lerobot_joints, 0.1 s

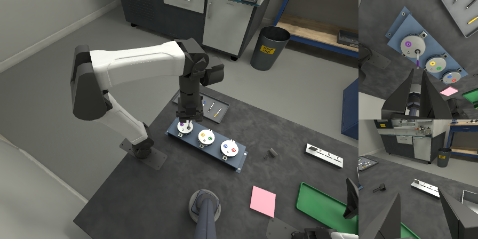R joints -65 3 143 61 18 54, 283 -368 128, 80 53 -27, 58 -81 14, 75. L joints 36 -17 114 85 76 -112, 221 180 138, -17 -17 -97, 52 -85 6, 19. Camera -99 36 633, 48 28 -83, 51 -86 0
{"right_j1.pos": -64.8, "right_j2.pos": 3.4, "right_j3.pos": 142.9, "right_j4.pos": 60.5, "right_j5.pos": 17.7, "right_j6.pos": 53.8, "right_grip.pos": 100, "left_j1.pos": 36.5, "left_j2.pos": -17.1, "left_j3.pos": 113.9, "left_j4.pos": 85.0, "left_j5.pos": 76.3, "left_j6.pos": -112.4, "left_grip.pos": 25}

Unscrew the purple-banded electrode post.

{"right_j1.pos": -64.8, "right_j2.pos": 3.4, "right_j3.pos": 142.9, "right_j4.pos": 60.5, "right_j5.pos": 17.7, "right_j6.pos": 53.8, "right_grip.pos": 100, "left_j1.pos": 36.4, "left_j2.pos": -16.1, "left_j3.pos": 115.0, "left_j4.pos": 84.4, "left_j5.pos": 76.3, "left_j6.pos": -112.4, "left_grip.pos": 19}
